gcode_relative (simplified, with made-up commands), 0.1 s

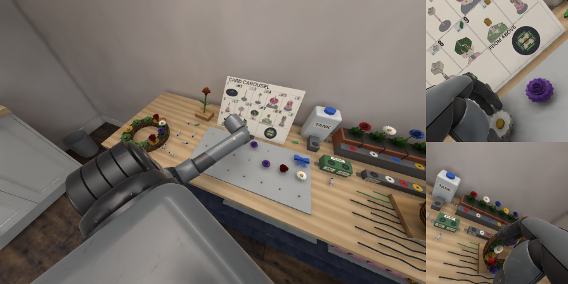R 520 -312 419, 0 0 -100, 100 0 0, 96, tips 17 -13 122, 29 106 123, 6 107 125, -18 107 121. L 591 323 40, 0 0 -100, -96 -29 0, 48, tips 17 -15 123, 26 -79 125, 6 -79 125, -13 -40 66. Base. Head 45 50. Camera 105 54 649, 46 46 -77, 71 -71 0

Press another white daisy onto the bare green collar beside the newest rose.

T2 G91 G1 X0.0 Y0.0 Z0.0 A0.0 B0.0 C0.0 S46.4
T2 M100 (thumb) -0.1 -2.2 0.0
T2 M100 (index) 0.1 1.6 0.0
T2 M100 (middle) 0.0 1.9 0.0
